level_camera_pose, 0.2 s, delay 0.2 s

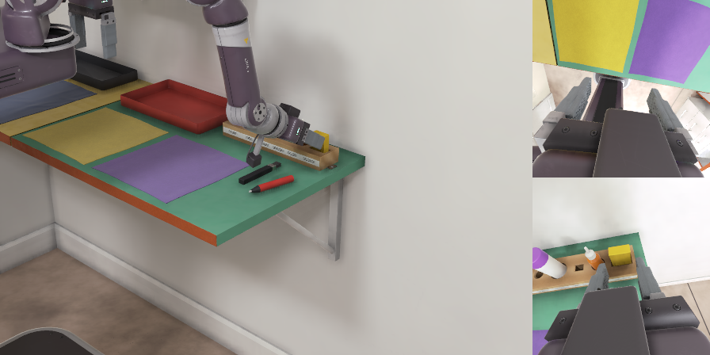R 93 694 1601, 58 54 61, 74 -3 -68, 47. L -371 513 1680, 0 100 0, 75 0 -66, 94. Base. Camera 767, 0 44 90, 100 0 0
R523673650558554561574497432047 L407628670500600500575500434094 B500500500

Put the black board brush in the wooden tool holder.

R519672648555576536572480433040
